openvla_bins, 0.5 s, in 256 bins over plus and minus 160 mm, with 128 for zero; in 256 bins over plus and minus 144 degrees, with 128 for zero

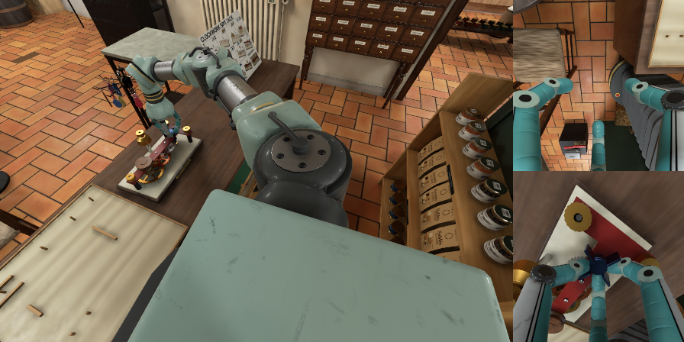R -332 -147 802, -1 61 80, 97 20 -15, 14, tips 0 -20 146, 16 10 146, -6 4 145. L -477 461 142, 0 60 80, -10 -80 60, 75, tips 0 46 146, 39 -23 147, -40 -23 146. Base. Head -71 53. Camera 649, 0 -60 -80

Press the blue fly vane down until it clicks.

128 128 129 128 128 128 75 128 112 130 142 138 130 108 139 130 128 128 128 128 128 128 136 128 128 128 128 128 128 128 128 128 128 128 128 128 128
